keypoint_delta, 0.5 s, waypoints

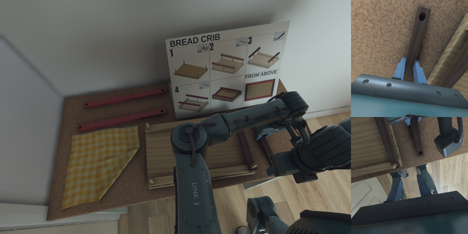R 277 525 109, 0 100 0, 99 0 13, 38. L 301 625 259, 0 100 0, -98 0 -20, 22. Base. Camera 639, -3 88 48, 100 3 0

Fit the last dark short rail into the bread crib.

L497464499521500505479501496 B500500500
